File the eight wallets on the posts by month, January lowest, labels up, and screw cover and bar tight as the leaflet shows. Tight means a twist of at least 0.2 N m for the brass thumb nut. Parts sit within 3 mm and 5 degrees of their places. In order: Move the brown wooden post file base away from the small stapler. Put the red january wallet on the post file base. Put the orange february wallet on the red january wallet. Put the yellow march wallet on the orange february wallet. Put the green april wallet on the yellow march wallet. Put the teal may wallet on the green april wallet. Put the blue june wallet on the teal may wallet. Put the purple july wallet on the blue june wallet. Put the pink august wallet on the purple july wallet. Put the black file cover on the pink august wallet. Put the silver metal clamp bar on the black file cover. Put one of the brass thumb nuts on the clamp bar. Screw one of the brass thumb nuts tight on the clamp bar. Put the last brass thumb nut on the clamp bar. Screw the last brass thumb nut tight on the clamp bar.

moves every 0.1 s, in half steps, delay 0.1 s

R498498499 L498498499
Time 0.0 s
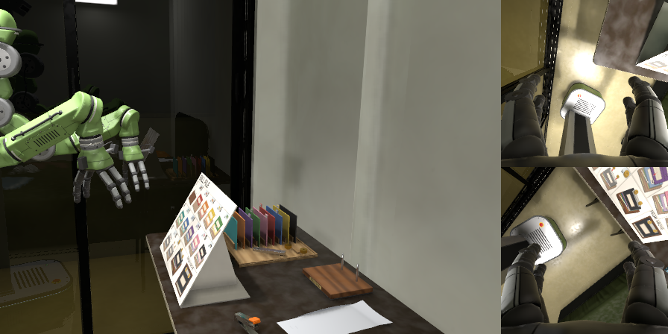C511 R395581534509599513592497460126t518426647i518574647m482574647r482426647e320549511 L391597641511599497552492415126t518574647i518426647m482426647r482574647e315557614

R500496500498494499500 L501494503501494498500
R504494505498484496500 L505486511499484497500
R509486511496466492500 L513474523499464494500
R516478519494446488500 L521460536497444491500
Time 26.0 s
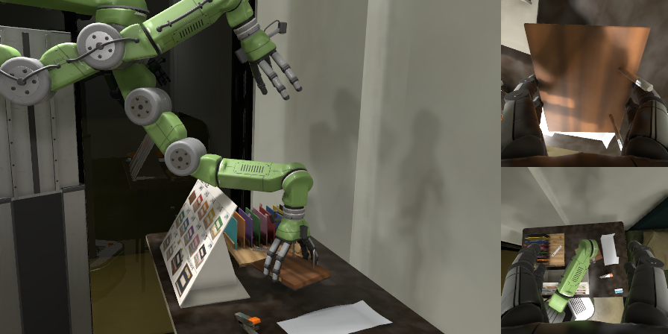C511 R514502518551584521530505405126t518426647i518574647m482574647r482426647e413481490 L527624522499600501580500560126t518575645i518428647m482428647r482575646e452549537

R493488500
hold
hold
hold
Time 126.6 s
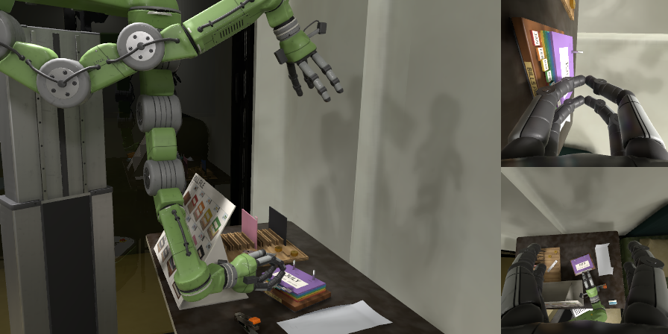C511 R537503512551583521530505405126t518426647i518574647m482574647r482426647e436482484 L516620511579515559512401509000t518507646i518494646m482494646r482507646e439563527

L525458495476496532500t500507501i500492501m500493501r500507501
L528454498471498538500t500504501r500505501
L528458502469500542500i500497500m500497500
L523470509468504543500m500499500
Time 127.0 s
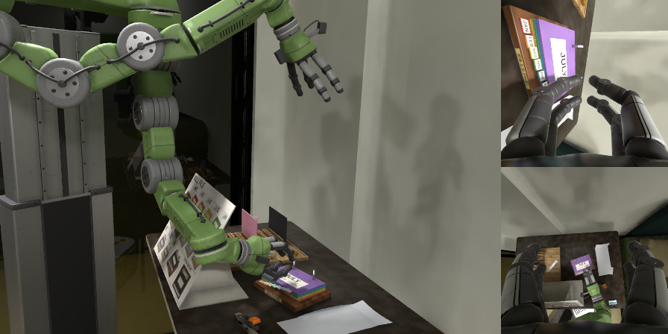C511 R537503512551583521530505405126t518426647i518574647m482574647r482426647e436482484 L522613509571542556533409526011t518514646i518487647m482488647r482513647e435563535

L519480518468506543500
L515484532469508542500t500499500i500501500
L512484547471510543500
L506480572473514542500t500499500m500501500r500499500
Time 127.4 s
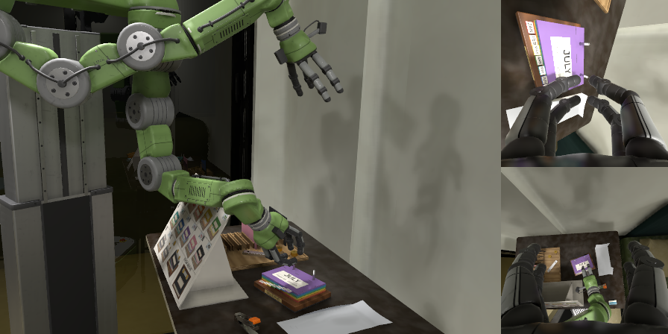C511 R537503512551583521530505405126t518426647i518574647m482574647r482426647e436482484 L526609513554575539561433543011t518513647i518486646m482487647r482513647e433562539

L502476596476518542500
L498472615479520541500
L496472623481520538500
L488478627483518535500
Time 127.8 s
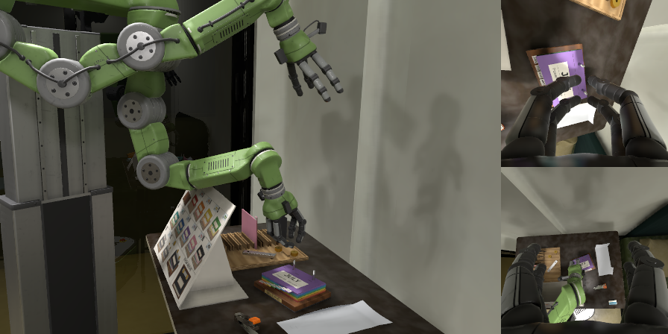C511 R537503512551583521530505405126t518426647i518574647m482574647r482426647e436482484 L527605532531594518583465544009t518512647i518487646m482487647r482512647e434560540

L479484626488514528500
L467492623492510522500
L453498621497506515500
L445502620499502512500
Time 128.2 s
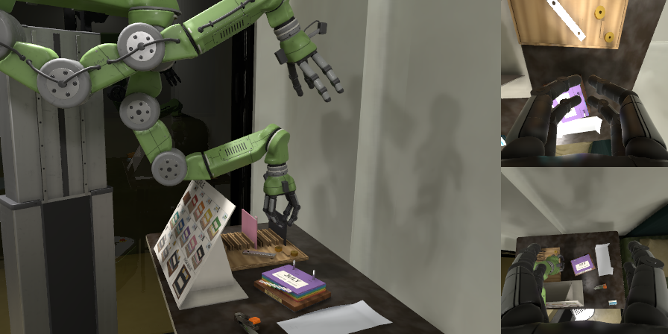C511 R538503512551583521530505405126t518426647i518574647m482574647r482426647e436482484 L522602558513599504592487537009t518512647i518487646m482488647r482512647e440558542

L443504618499500509500
L443506618499500509500
L446506618500500510500
L448508615500500510500
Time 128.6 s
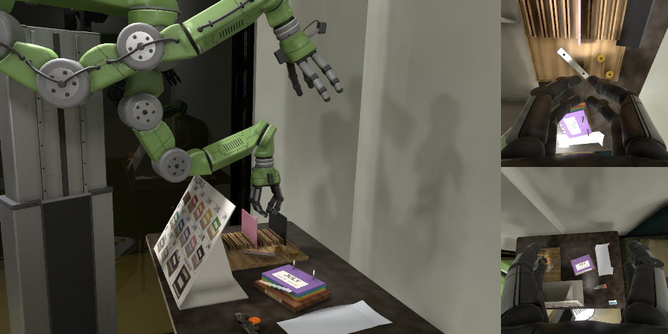C511 R537503512551583521530505405126t518426647i518574647m482574647r482426647e436482484 L509602587506600500593494535009t518512647i518487646m482488647r482512647e442556547

L451510607502500508500
L458518585502502508500
L468524561
L480524532502500504500
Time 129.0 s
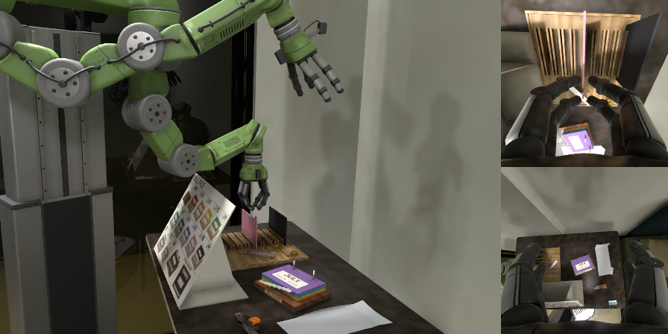C511 R538503512551583521530505405126t518426647i518574647m482574647r482426647e436482484 L501605606502600499594499535009t518512647i518487646m482488647r482512647e445555553

L492520512
hold
L498502499
hold
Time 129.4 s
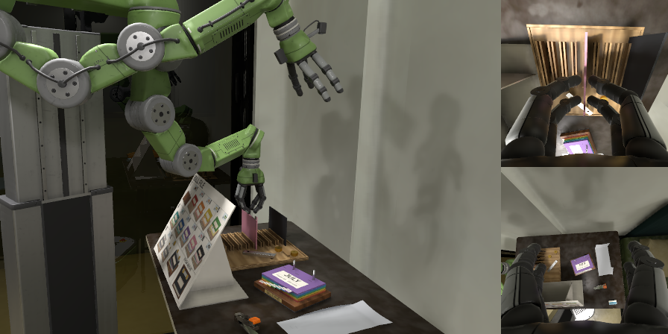C511 R537503512551583521530505405126t518426647i518574647m482574647r482426647e436482484 L499609610500600500594500535009t518512647i518487646m482488647r482512647e446555555

hold
L497506501
L497512501
L498520499
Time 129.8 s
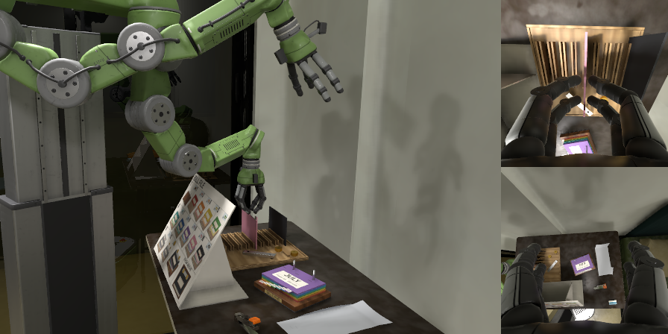C511 R537503512551583521530505405126t518426647i518574647m482574647r482426647e436482484 L499610610500600500594500535009t518512647i518487646m482488647r482512647e446556554

L499522497
L497520498
L497514501t500497500i500502500m500503500r500497500
L497508501t500495500i500505500m500505500r500495500
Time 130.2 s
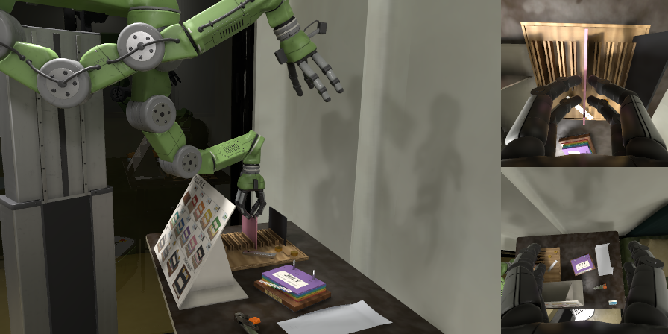C511 R537503512551583521530505405126t518426647i518574647m482574647r482426647e436482484 L499614610500600500594500535009t518512647i518487646m482488647r482512647e446556554

Lt500495500m500505500r500494500
Lt500495500i500505500m500505500r500494500
Lt500499500i500501500m500501500r500498500
Lt500490495i500515493m500515492r500485492
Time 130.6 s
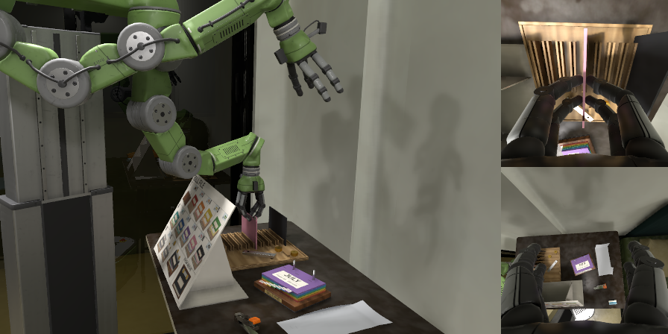C511 R537503512551583521530505405126t518426647i518574647m482574647r482426647e436482484 L499616610500600500594500535001t518508647i518491647m482491648r482508648e446556554

Lt500481488i500528483m500529482r500472482
Lt500474484i500536475m500537474r500464474
L498492499t500476485
L499482494m500535476r500466476
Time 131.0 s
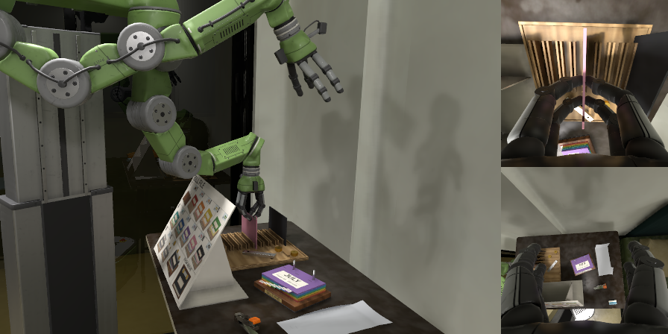C511 R537503512551583521530505405126t518426647i518574647m482574647r482426647e436482484 L499616610500600500594500535000t518506646i518493646m482493646r482506646e446556554

L504470481
L509462462
L519460438
L526462416499500497500
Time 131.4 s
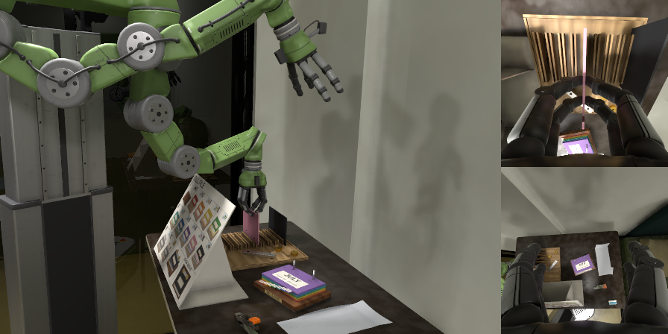C511 R537503512551583521530505405126t518426647i518574647m482574647r482426647e436482484 L501609604500600500594500535000t518506646i518493646m482493646r482506646e445556552

L533468399502500494500
L535474388501500491500
L538476385503500488500
L540478385503500485500
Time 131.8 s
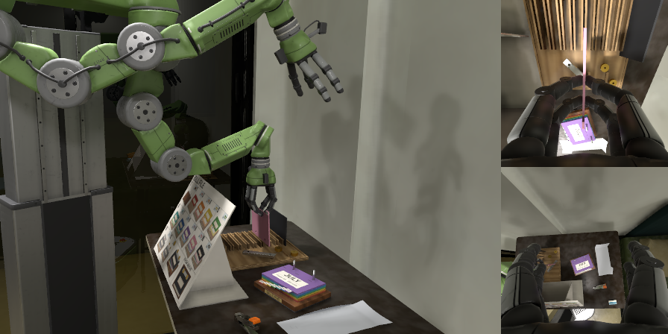C511 R537503512551583521530505405126t518426647i518574647m482574647r482426647e436482484 L509603582505600503594495535000t518506646i518493646m482493646r482506646e440556545

L548478388502498482500
L554478389504498481500
L558482392508498478500
L555484392509496477500
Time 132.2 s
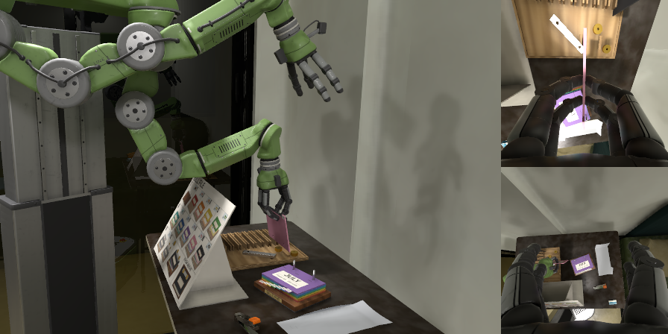C511 R537503512551583521530505405126t518426647i518574647m482574647r482426647e436482484 L520598558517598508592481535000t518506646i518493646m482493646r482506646e436558541

L548490395510492471500
L540496396514488466500
L529504398516484460500
L519510402519482455500
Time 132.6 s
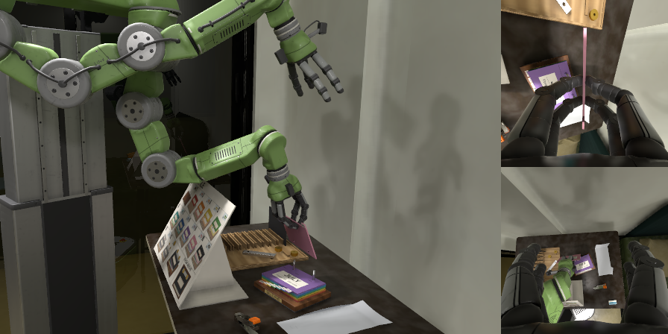C511 R538503512551583521530505405126t518426647i518574647m482574647r482426647e436482484 L531597537536591520583459538000t518506646i518493646m482493646r482506646e435559540

L505520409522482454500
L493526418524484454500
L477534431526486455500
L461542444526488455500
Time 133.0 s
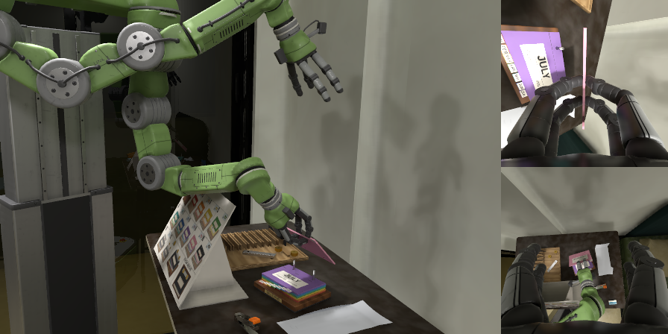C511 R537503512551583521530505405126t518426647i518574647m482574647r482426647e436482484 L532601519559570541559428537000t518506646i518493646m482493646r482506646e433561539

L451544459529492454500
L445546470529494457500
L448546481528498459500
L452546492525500464500
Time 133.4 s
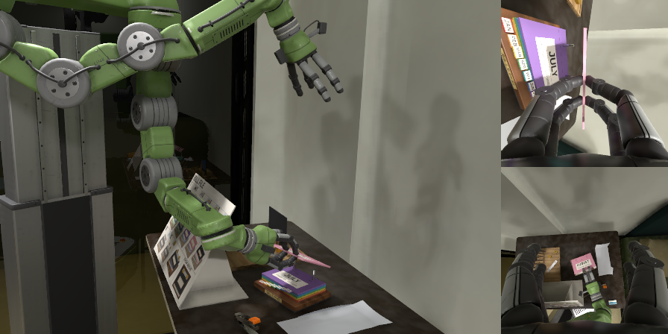C511 R537503512551583521530505405126t518426647i518574647m482574647r482426647e436482484 L523610511573537557530407522000t518506646i518493646m482493646r482506646e435563536

L464544499519502472500
L476538503514502480500
L485526504507502490500
L493516503
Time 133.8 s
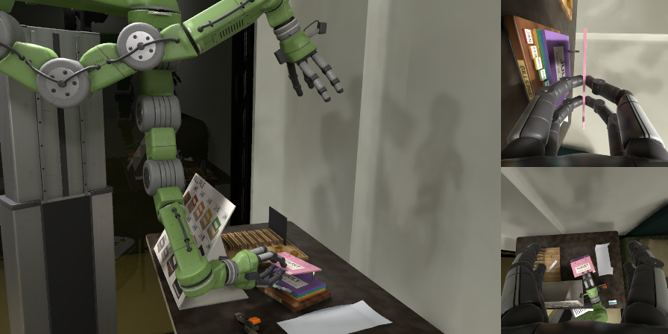C511 R537503512551583521530505405126t518426647i518574647m482574647r482426647e436482484 L516618511579513559511401508000t518506646i518493646m482493646r482506646e438563528

L496508502
hold
hold
hold
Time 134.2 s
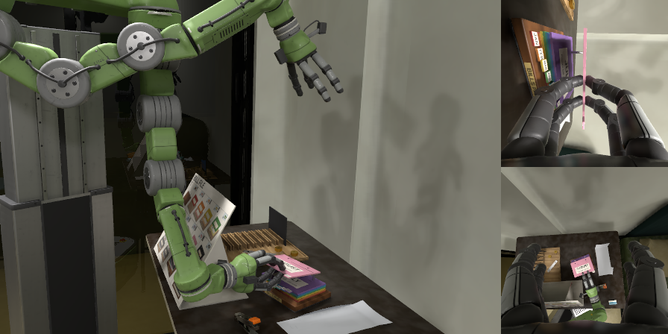C511 R537503512551583521530505405126t518426647i518574647m482574647r482426647e436482484 L516620511580513559511401508000t518506646i518493646m482493646r482506646e439563527

L505500503
L512500508
L516500511
L518502512500498500500
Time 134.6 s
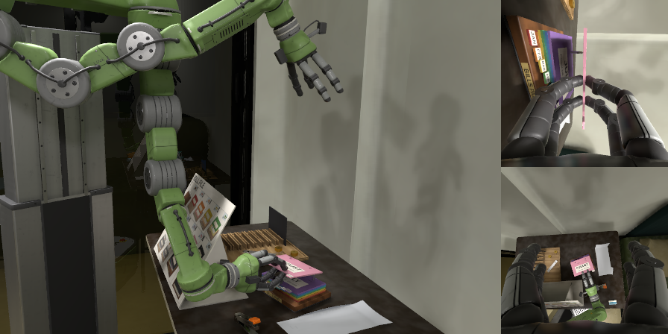C511 R537503512551583521530505405126t518426647i518574647m482574647r482426647e436482484 L518620512579514559511401508000t518506646i518493646m482493646r482506646e439563527

L513504509
L505506503
L500508500
L498510499498500503500
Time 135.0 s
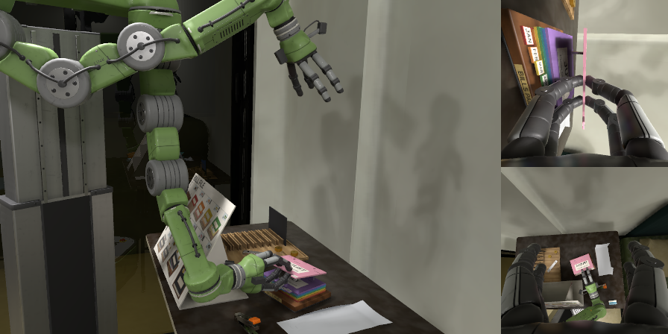C511 R537503512551583521530505405126t518426647i518574647m482574647r482426647e436482484 L521622514579514560511401508000t518506646i518493646m482493646r482506646e441562526

L499508502492500512500
L499504504489500516500t500482490i500528484m500528484r500473484
L499500502490500510500t500494497i500510496m500510496r500490496
L499500502494500505500t500501500i500499500m500499500r500501500
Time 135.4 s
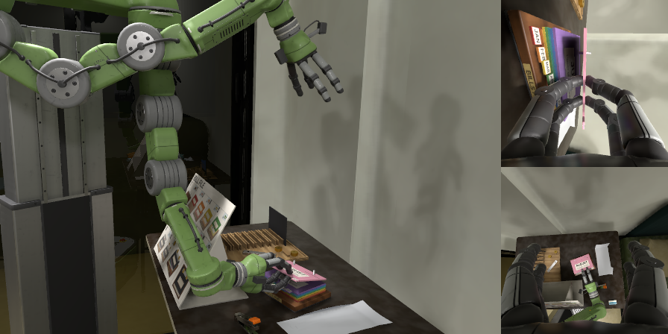C511 R537503512551583521530505405126t518426647i518574647m482574647r482426647e436482484 L521624514577524559519403514000t518506646i518492646m482493646r482506646e439563528

L500502500t500501500m500499500
Lt500501499i500498499m500499499r500501499
Lt500502499i500498499m500498499r500501499
Lt500503500i500497500m500497500r500503500
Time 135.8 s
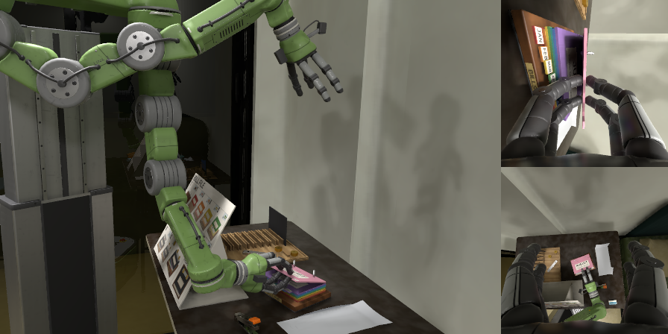C511 R537503512551583521530505405126t518426647i518574647m482574647r482426647e436482484 L521624514577526559520403516003t518508646i518490646m482490646r482508646e439563529

Lt500503500m500497500r500503500
Li500499500r500502500
hold
Lm500501500
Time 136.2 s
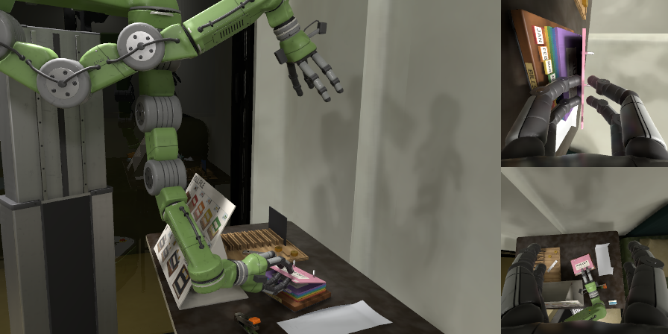C511 R537503512551583521530505405126t518426647i518574647m482574647r482426647e436482484 L521624514577526559520403516008t518512646i518488646m482487646r482511646e439563529

L497498501499500502500m500501500
L497500501495500507500
L499500502492500512500
L501500503484500520500t500499500
L502500504477498530500
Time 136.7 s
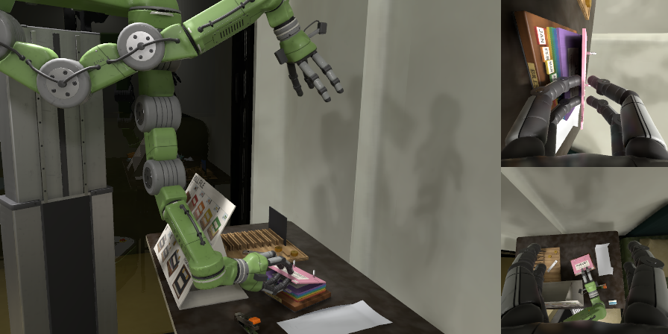C511 R537503512551583521530505405126t518426647i518574647m482574647r482426647e436482484 L521625514575531558525405519008t518512646i518488646m482488646r482511646e438563531

L501498503472498537500
L497498501471498536500
L487498491474500531500
L478492482480500525500
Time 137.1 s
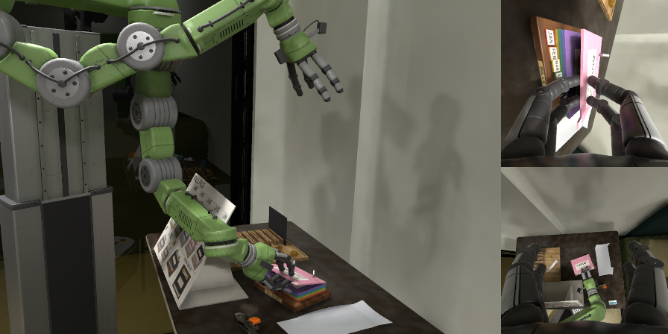C511 R537503512551583521530505405126t518426647i518574647m482574647r482426647e436482484 L521626514563559550547419537007t518511646i518488646m482488646r482511646e434563538

L476478481484500520500
L485462487485502519500t500501500r500501500
L512442501486504520500t500502501i500499501m500499501r500502501
L535430519486508520500
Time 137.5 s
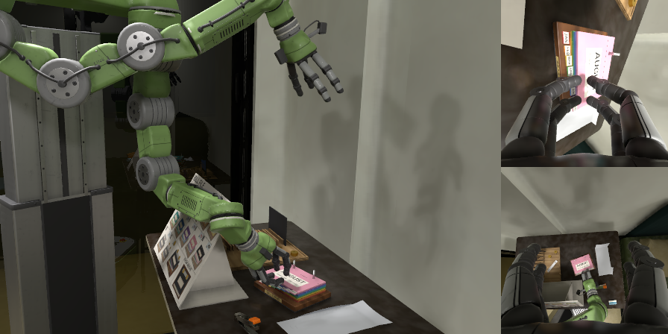C511 R537503512551583521530505405126t518426647i518574647m482574647r482426647e436482484 L517622511552575540559434546007t518511646i518488646m482488646r482511646e432562541

L549434546488512521500t500502501
L552442572487514523500r500501500
L541454599485516529500
L527464616485520533500
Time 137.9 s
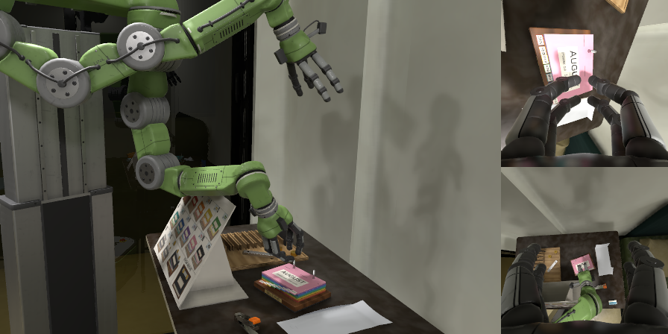C511 R537503512551583521530505405126t518426647i518574647m482574647r482426647e436482484 L526609519542587527573450547010t518513647i518487647m482487647r482513647e433561540

L520472623483520535500
L516476625485518533500t500499500i500501500m500502500r500499500
L510480626488516528500m500501500
L503486626490512522500
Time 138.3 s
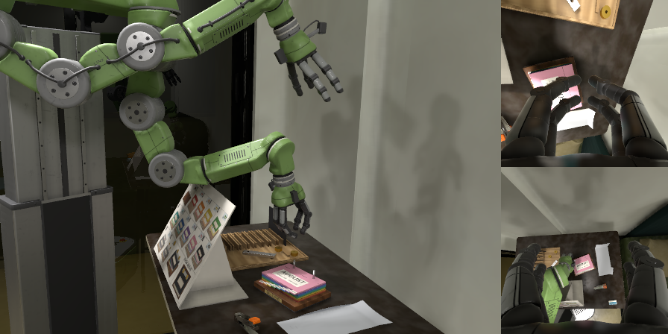C511 R537503512551583521530505405126t518426647i518574647m482574647r482426647e436482484 L531603544522597510588476540010t518513647i518487647m482487647r482513647e442559540

L493494626494506515500
L488500627499502512500
L483502627500502510500
L483502627500502507500
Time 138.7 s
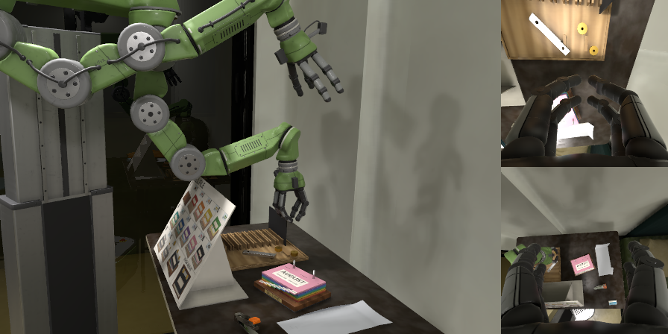C511 R538503512551583521530505405126t518426647i518574647m482574647r482426647e436482484 L531602571510599503593490536009t518512647i518488647m482488647r482512647e452555547

L483504627500500507500
L484504625502500508500
L485506621502500508500
L485510611500500507500
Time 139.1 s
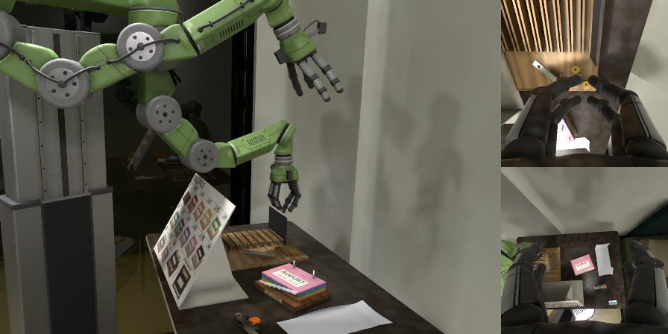C511 R537503512551583521530505405126t518426647i518574647m482574647r482426647e436482484 L528603599505600501593496535009t518512647i518488647m482488647r482512647e460551558

L488516589499500504500
L490522564502502504500
L493522532
L496518509502500501500
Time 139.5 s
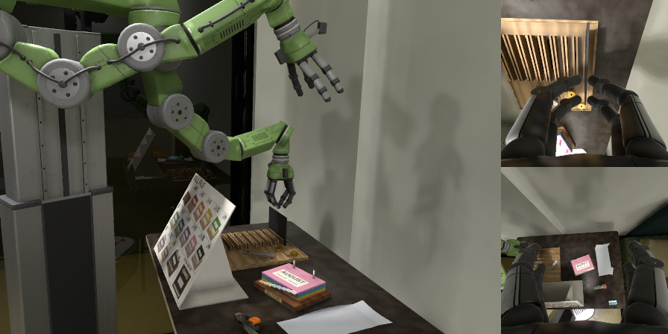C511 R537503512551583521530505405126t518426647i518574647m482574647r482426647e436482484 L525607618500600499594500535009t518512647i518488647m482488647r482512647e466546569

Le503510499
hold
hold
hold
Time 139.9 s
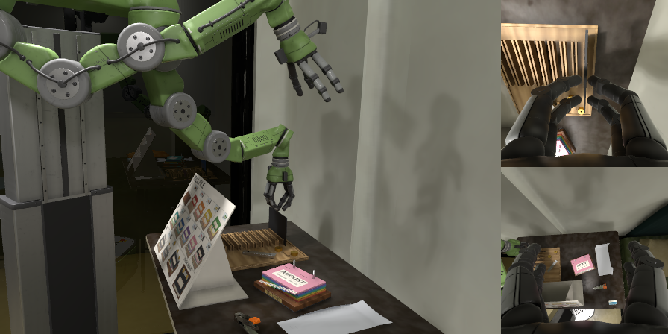C511 R537503512551583521530505405126t518426647i518574647m482574647r482426647e436482484 L525609620500600500594500535009t518512647i518488647m482488647r482512647e466547570

L497506501
L498514499
L498520499501500498500
L498522499
